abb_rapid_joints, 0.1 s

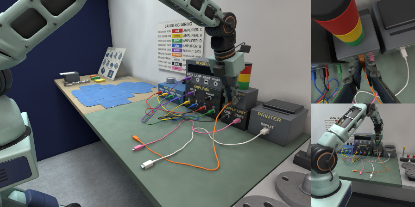R joints 29 49 24 67 -15 43 -7, 740 -171 127, 41 1 -91, -1 -100 -2, 12. Torso joints 305. Base. Camera 131 -537 355, 54 77 -35, 81 -58 -3
MoveAbsJ [29.2,49.4,23.6,67.4,-15.1,43.0,-7.1], vmax, fine, tool0;
g_MoveTo 11.9;
Set_torso [304.9];
Set_base [0.0,0.0,0.0];

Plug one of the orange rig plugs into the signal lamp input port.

MoveAbsJ [29.2,49.3,23.6,67.4,-15.1,43.0,-7.1], vmax, fine, tool0;
g_MoveTo 28.1;
Set_base [0.2,0.0,0.0];
